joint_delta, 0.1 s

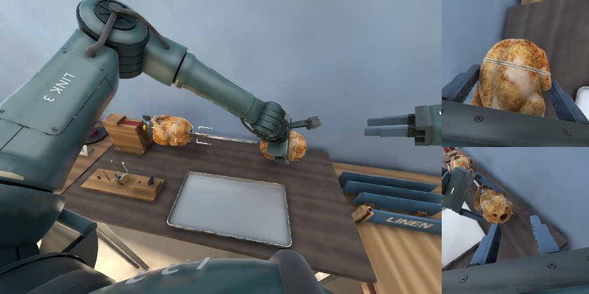R joints 54 42 -25 79 -77 79 -50, 582 -217 224, 30 83 -46, 94 -34 0, 45. L joints 113 13 -126 97 -119 35 18, 561 -30 122, 59 -34 -74, -80 -11 -59, 100. Torso joints 392. Base. Camera 109 28 477, 70 25 -67, 34 -94 0

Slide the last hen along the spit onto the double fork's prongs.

R499501501502500500501500 L503525499532458516525490 B500500500
